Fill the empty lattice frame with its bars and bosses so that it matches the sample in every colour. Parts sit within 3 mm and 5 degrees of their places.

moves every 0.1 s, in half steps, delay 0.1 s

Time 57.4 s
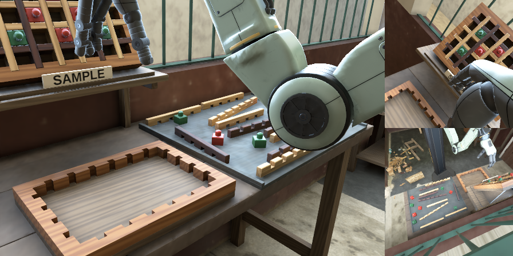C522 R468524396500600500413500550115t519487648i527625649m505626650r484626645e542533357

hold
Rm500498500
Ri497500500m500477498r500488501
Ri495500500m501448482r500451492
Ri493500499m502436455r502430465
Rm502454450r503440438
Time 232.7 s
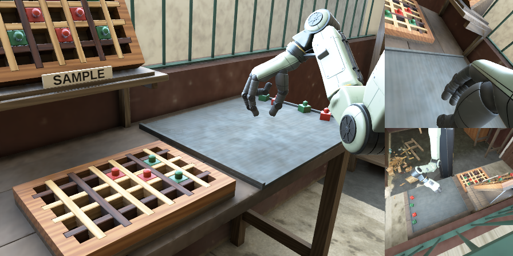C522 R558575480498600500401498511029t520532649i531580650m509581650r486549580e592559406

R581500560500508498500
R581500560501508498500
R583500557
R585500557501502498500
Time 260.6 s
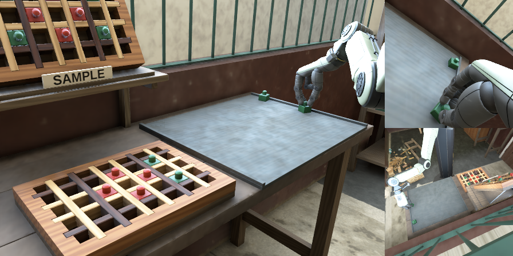C522 R603585533500600500441500581008t519542649i531568651m508571650r486548580e607544430

Rt500502499i500497499m500498499
Rt501506498i499496498m500498498r500500499
R500500500t501512497i499495498m500498498r500500496
R500496500t501509498i499496499
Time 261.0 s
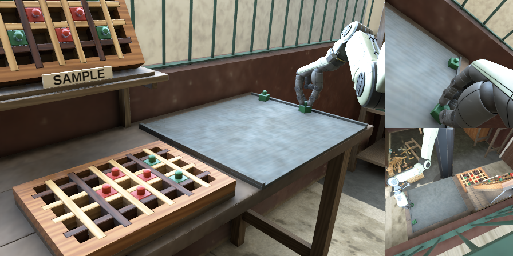C522 R603585533500600500441500581006t519542649i531565650m508569650r486548579e607544430

R500488500r500500496
R500466500r500500497
R495444497r500500497
R476436479500498500500r500501497
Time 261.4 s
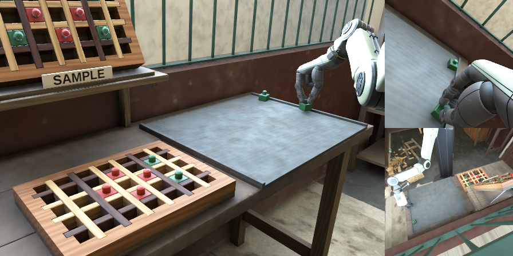C522 R602579533500600500441500581005t519543649i531565651m508570650r486548574e607544431

R454442456500496500500t501508498m499496498r500501497
R435464440500496500500i499495498r500501497
R425484430498494500500t501509497m500495498r500501497
R422496427498494500500t501509497
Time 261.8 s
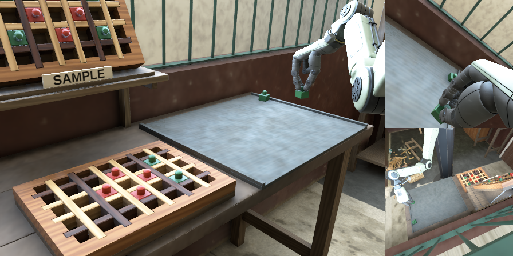C522 R591569523500600501439499579004t519543649i531565650m508569650r486549570e601550423

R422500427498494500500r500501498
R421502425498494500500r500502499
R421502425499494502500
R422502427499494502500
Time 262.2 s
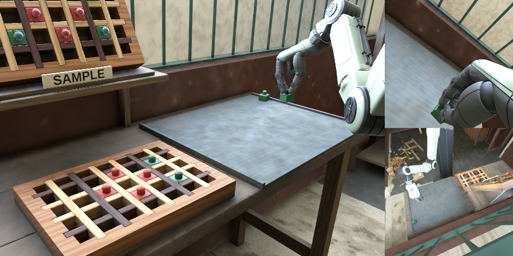C522 R574568507500600501435499576004t519544648i531564650m509570650r486551568e594557411

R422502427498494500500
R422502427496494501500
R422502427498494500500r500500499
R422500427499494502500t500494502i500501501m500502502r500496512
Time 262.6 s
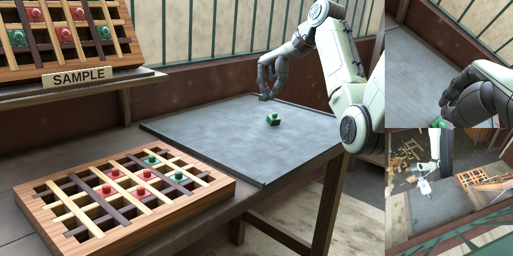C522 R557569490500600501432499574000t520550646i531562649m508565648r486552568e589561400

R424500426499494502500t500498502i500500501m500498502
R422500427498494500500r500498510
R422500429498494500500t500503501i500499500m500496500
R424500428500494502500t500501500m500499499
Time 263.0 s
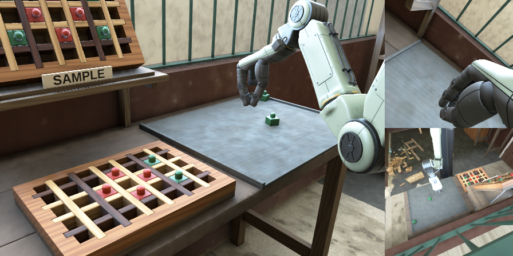C522 R539569474500600501429499571000t520547648i531562650m508563650r486548579e585564390

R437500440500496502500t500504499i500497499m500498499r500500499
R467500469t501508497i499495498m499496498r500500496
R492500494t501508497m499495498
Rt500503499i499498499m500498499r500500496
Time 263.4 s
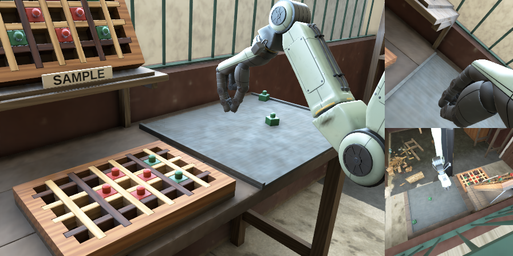C522 R528568464499600501428499569000t520550648i531561650m508561649r486548577e584565385

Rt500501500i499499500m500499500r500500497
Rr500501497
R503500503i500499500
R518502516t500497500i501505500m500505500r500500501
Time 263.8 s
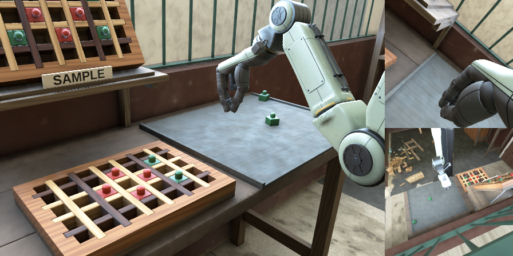C522 R529569464499600501428499569000t519549648i530561650m508561649r486549573e584564386

R535506532t500489500i502513500m500512500r500499505
R554510550t500484500i501515500m500517501r500499507
R565510562500498500500i500514500m500514500
R571510567500498498500i499508500m500508500
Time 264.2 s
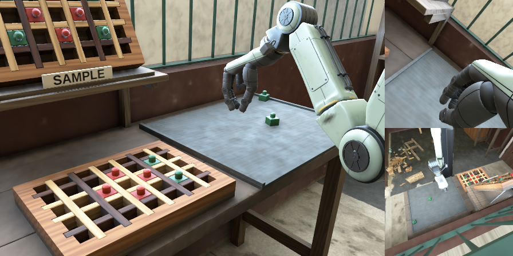C522 R538570472499600500427499569019t519537649i532574650m508575650r486548579e586564390

R573512568500498498500
R573512568
R571512567
R568516565501498498500
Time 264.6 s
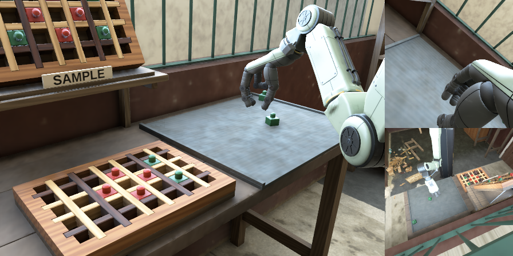C522 R554573488499600500426499568028t519532648i531580650m508580650r486548580e590561400

R562522559
R546524542
R527522524
R511514510
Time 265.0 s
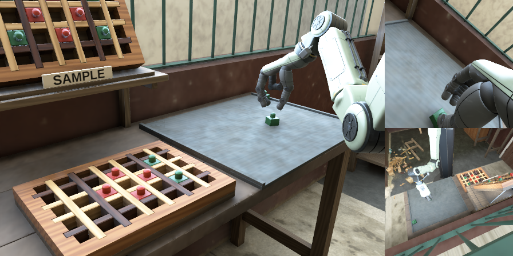C522 R566578499500600500426500567028t519532648i531580650m508580650r486548580e593559406

hold
hold
R500502500t500501500
R500516502t500504500i500496500m500497500
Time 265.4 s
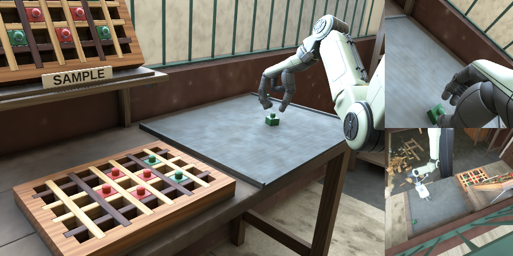C522 R567579500500600500426500567028t519532648i531580650m508580650r486548580e593559406

R500528502t500505500i500495500m500496500
R500526502i500495500m500496500
R500518500500500500500t500504500i500495500m500496500
R500510500t500503500i500495500m500496500
